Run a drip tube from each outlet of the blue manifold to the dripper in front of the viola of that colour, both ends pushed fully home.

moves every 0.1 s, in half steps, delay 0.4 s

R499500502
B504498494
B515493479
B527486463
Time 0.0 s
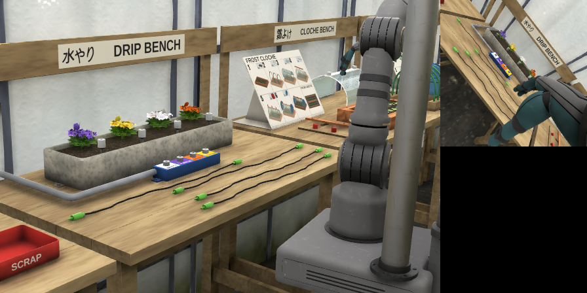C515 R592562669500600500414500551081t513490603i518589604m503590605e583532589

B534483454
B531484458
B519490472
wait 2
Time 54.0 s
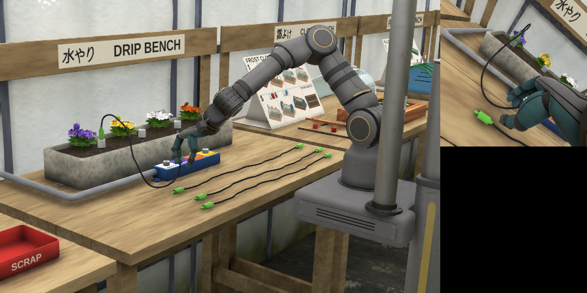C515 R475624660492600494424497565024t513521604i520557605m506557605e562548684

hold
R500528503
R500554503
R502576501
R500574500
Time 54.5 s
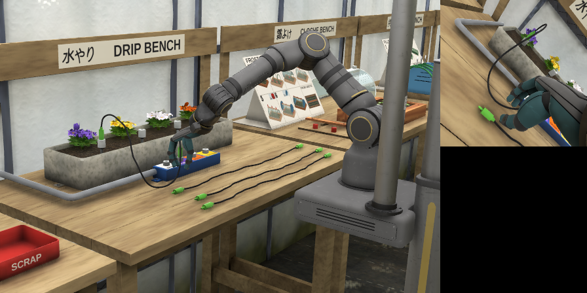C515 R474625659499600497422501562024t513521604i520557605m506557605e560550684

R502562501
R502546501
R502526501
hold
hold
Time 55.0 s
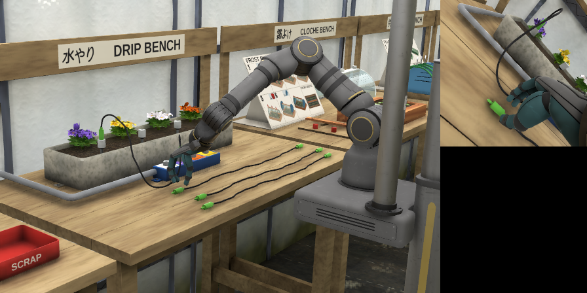C515 R474639659499600497422501562024t513521604i520557605m506557605e555555685

hold
Rm500501501
Rt500504501i500497501m500497501
Rt500504500
Rt500505500i500495500m500496500
Rt500506500i500493500m500495500
Rt500505500m500495500
Rt500505500i500493499m500495500
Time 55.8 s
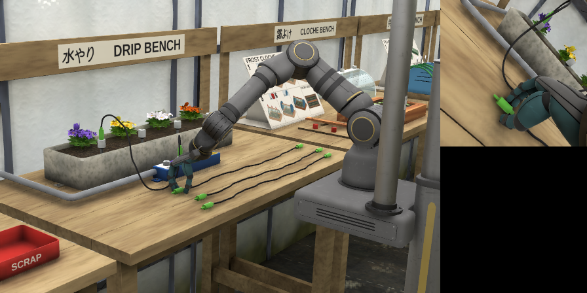C515 R474642659498600497422501562022t513522605i520556606m506556605e553556684

Rt500506500i499491499m500495500
Rt500501500i499496499m500495500
Rt501508498i498493498m499496499
Rt501517494i498489496m499492496
Rt502524491i497486495m499490495
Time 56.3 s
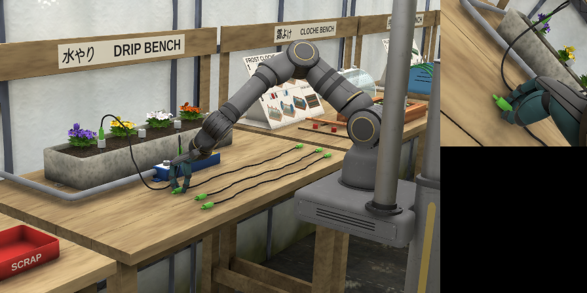C515 R474642659498600497422500562011t513528605i521552606m506550605e553556684

hold
R500502503
R502494504
R502484504
R502464501
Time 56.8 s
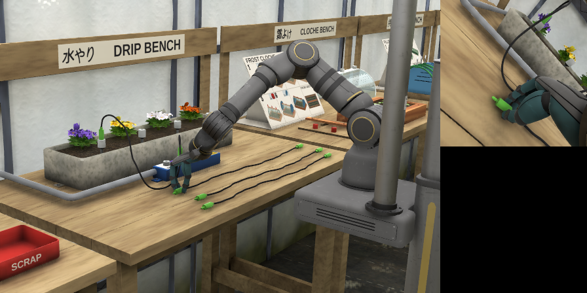C515 R474642659498600497422501562007t512529605i521549606m505548605e553556684

R500450500
R500446500
R500456503
R502474501
R502488501
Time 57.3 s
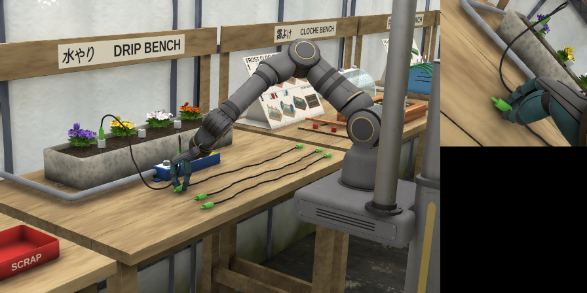C515 R474639659499600497422501562007t511529605i520548606m505548605e556554684

hold
hold
hold
R495474514507498498500
R486448527517494498500
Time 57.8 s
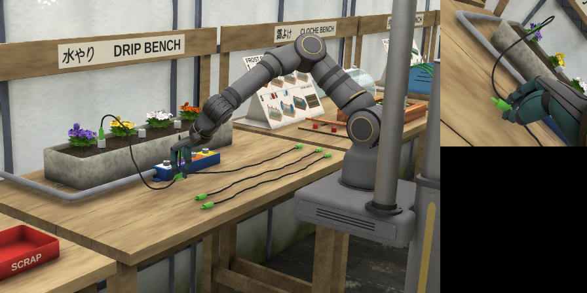C515 R474632659499600497422501562007t511529605i520548606m505548605e558551684

R474430556535488494500
R463430580551482489500
R454432596563480488500
R452434602567480486500
R453436603568478487500
R460440608568478487500
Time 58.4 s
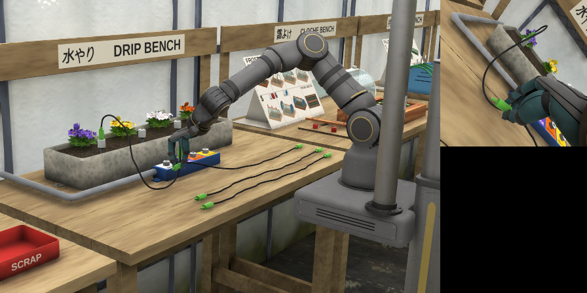C515 R472624664500600507419496559007t511529605i520548606m505548605e559550683

R482452612568478487500e502500504
R508466617568478487500e517490513
R532478623568478487500
R542486629568478487500
R538486631565478487500
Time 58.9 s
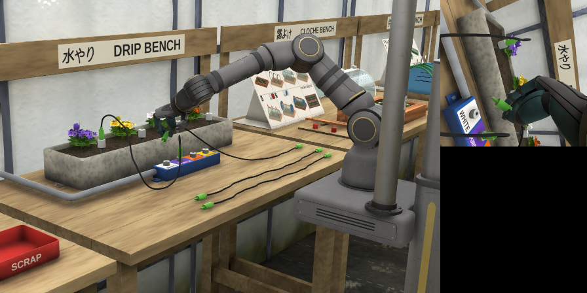C515 R461608691505580559409479536007t511529605i520548606m505548605e555552679

R527484629565478487500
R515482625563480488500
R506490613560482488500
R502510582543486490500e493528535
R501530548526490495500
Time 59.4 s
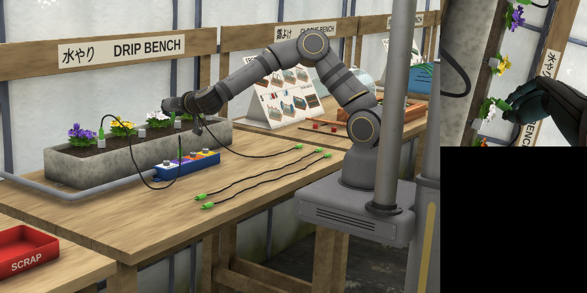C515 R467602720498538592403477507007t511529605i520548606m505548605e562548683

R501528521
hold
hold
hold
hold
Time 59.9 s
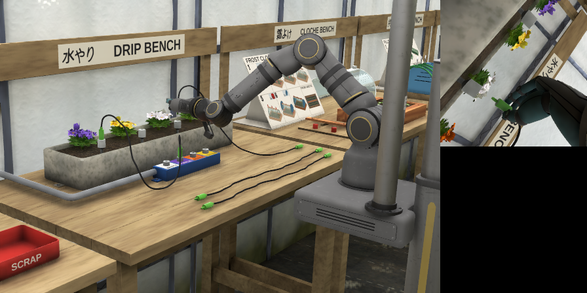C515 R467601740488505599402485489007t511529605i520548606m505548605e561552689

hold
R500504500
R499510502
R499514502
R500512500
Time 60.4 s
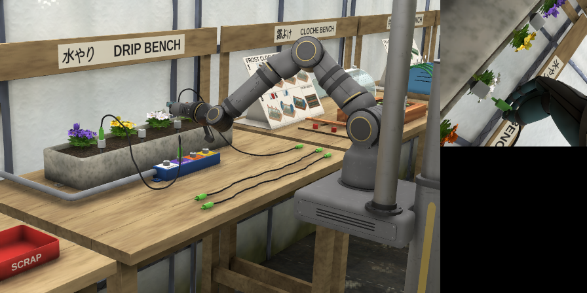C515 R468603740488504599402485488007t511529605i520548606m505548605e560553690

R500512500
R502510501
R502510501
R502510501
R502512501
